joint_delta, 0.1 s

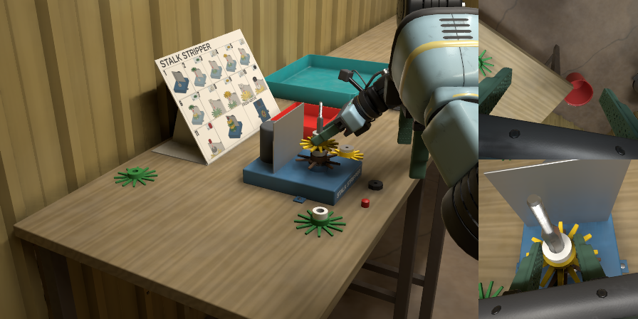R joints -27 107 55 128 45 -67 -99, 552 -384 124, 73 -21 -65, -26 -97 1, 38. L joints 138 18 -67 97 -70 115 -93, 429 56 287, 0 0 -100, 0 100 0, 110. Torso joints 342. Base. Camera 581 825 629, 12 -90 -42, -99 -12 -2

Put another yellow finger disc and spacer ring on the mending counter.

R526496538495558475455463 B500500500
